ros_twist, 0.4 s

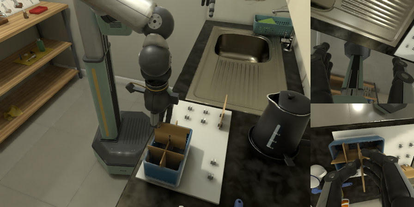R 286 -671 197, 5 12 -99, 26 96 13, 0, tips 0 -10 144, 23 6 146, 0 5 146, -23 6 146. L 482 -61 342, 0 0 -100, 0 -100 0, 126, tips 0 76 145, 23 -74 147, 0 -74 147, -23 -74 147. Base. Camera 311 -1156 693, -6 75 -66, 100 7 -1

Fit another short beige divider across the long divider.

right_twist: {linear: {x: -0.002, y: -0.002, z: -0.024}, angular: {x: 0.00, y: 0.00, z: 0.00}}
right_gripper: {position: 0.000}
right_thumb: {thumb_x: 0.000, thumb_y: 0.000, thumb_z: 0.000}
right_index: {index_x: 0.000, index_y: 0.000, index_z: 0.000}
right_middle: {middle_x: 0.000, middle_y: 0.000, middle_z: 0.000}
right_ring: {ring_x: 0.000, ring_y: 0.000, ring_z: 0.000}
left_twist: {linear: {x: 0.000, y: 0.000, z: 0.000}, angular: {x: 0.00, y: 0.00, z: 0.00}}
left_gripper: {position: 0.126}
left_thumb: {thumb_x: 0.000, thumb_y: 0.000, thumb_z: 0.000}
left_index: {index_x: 0.000, index_y: 0.000, index_z: 0.000}
left_middle: {middle_x: 0.000, middle_y: 0.000, middle_z: 0.000}
left_ring: {ring_x: 0.000, ring_y: 0.000, ring_z: 0.000}
cmd_vel: {linear: {x: 0.000, y: 0.000}, angular: {z: 0.000}}
